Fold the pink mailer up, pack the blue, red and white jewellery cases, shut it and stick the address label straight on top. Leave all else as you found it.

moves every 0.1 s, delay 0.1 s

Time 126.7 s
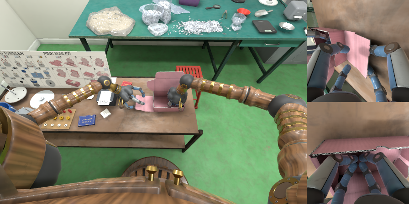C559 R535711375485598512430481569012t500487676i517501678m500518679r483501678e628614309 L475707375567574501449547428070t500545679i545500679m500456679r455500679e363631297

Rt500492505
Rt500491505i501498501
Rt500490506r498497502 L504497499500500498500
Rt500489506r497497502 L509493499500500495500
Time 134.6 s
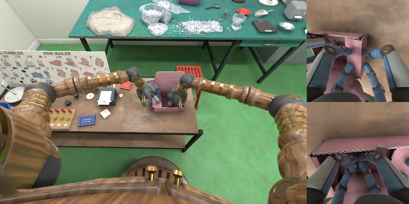C559 R535711375485598512430481569013t500486677i518500679m500518679r483501679e628614309 L501701374541591501437529428048t500535679i535500679m501467678r465500679e380618329

Rr497499501
Rt500474510i499500500r497499501 Lm497499501
hold
L500503500t500496500i496500500m498500501r504500500
R502512499 L500503500500500502500t500495500i495500500m499500500r506500500
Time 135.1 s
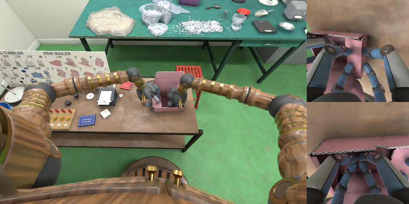C559 R535711375485598512430481569013t500485677i518500679m500518679r482500679e628614309 L501701374541591501437529428048t500534679i534500679m501467679r465500679e380618329

Rt500473510 L500503500500500503500t500499500i495500500r506500500
R502511498 L500504500499500505500i500501500r506500500
Rr497499501 L500504500499500506500t500494497i491501496m500509497r508500496
L500505500500500507500
